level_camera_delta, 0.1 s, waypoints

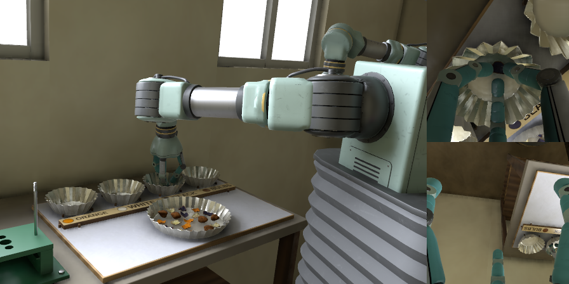R 346 209 1183, 0 100 0, -95 0 -32, 142, tips 0 -82 147, 71 41 147, -71 41 147. L -103 428 1198, 6 98 17, 93 -12 35, 15, tips 0 16 146, 14 -8 146, -13 -7 146. Base. Camera 468, 2 24 97, 100 -9 0

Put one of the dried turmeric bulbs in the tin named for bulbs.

R500500500500500500500 L503471484500500500507t500502501i503498501m496498501 B500500500
